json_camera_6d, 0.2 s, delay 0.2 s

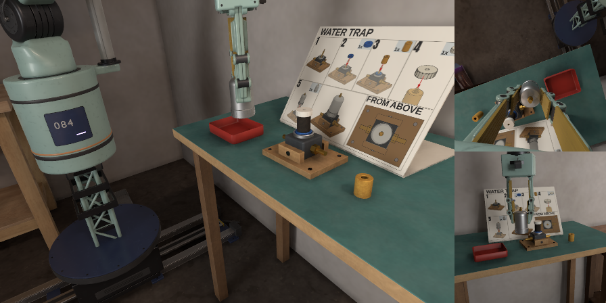R 32 -146 668, 9 90 43, -7 -43 90, 53. Camera 330, -9 -90 -43
{"arm": {"position": [0.032, -0.146, 0.668], "rotation": [-0.994, 0.111, -0.020, -0.066, -0.430, 0.900], "gripper": 0.053}}

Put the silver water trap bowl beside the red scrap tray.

{"arm": {"position": [0.028, -0.089, 0.700], "rotation": [-0.903, -0.112, 0.415, 0.421, -0.431, 0.798], "gripper": 0.043}}
